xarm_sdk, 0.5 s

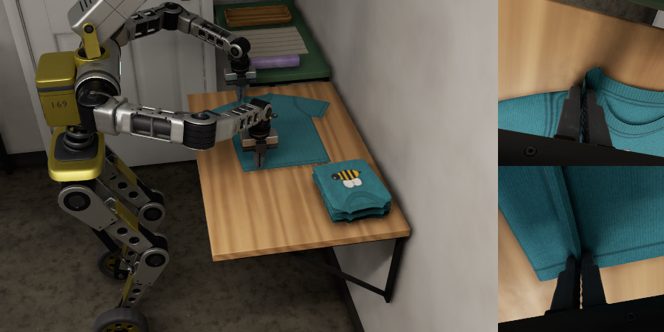R 511 -162 15, 0 0 -100, 100 0 0, 5. L 514 237 14, 1 0 -100, 100 0 1, 4. Base. Camera 241 -1584 1186, 13 76 -63, 99 -17 0
right.set_servo_cartesian([510.5, -162.4, 14.6, 179.8, 0.2, 90.0])
right.set_gripper_position(35)
left.set_servo_cartesian([513.8, 237.3, 14.5, 179.7, -0.2, 90.0])
left.set_gripper_position(35)
base.move(0.0, 0.0, 0.0)

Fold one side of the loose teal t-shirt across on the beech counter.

right.set_servo_cartesian([507.9, -163.0, 38.4, 179.9, 0.2, 90.0])
right.set_gripper_position(12)
left.set_servo_cartesian([511.0, 237.8, 38.1, 179.8, 0.2, 89.9])
left.set_gripper_position(29)
